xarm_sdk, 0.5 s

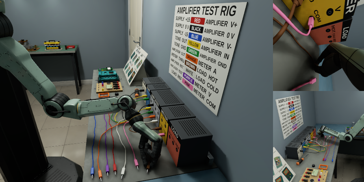R 758 112 18, 20 -59 -78, 98 19 11, 0, tips 17 43 148, 23 67 150, 8 53 79, -14 50 71. Base. Camera 944 -334 576, -44 78 -44, 87 49 1
arm.set_servo_cartesian([758.0, 111.7, 18.1, 172.1, 37.7, 96.0])
arm.set_gripper_position(0)
arm.move_thumb(17.3, 42.9, 148.0)
arm.move_index(22.9, 67.4, 149.9)
arm.move_middle(8.4, 52.8, 79.2)
arm.move_ring(-13.9, 49.6, 70.9)
base.move(0.0, 0.0, 0.0)

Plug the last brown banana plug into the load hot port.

arm.set_servo_cartesian([748.0, 113.4, 58.0, 172.8, 38.9, 111.5])
arm.move_thumb(21.4, 55.8, 145.1)
arm.move_index(23.9, 55.5, 146.0)
arm.move_middle(8.4, 53.8, 76.2)
arm.move_ring(-13.9, 51.6, 67.3)
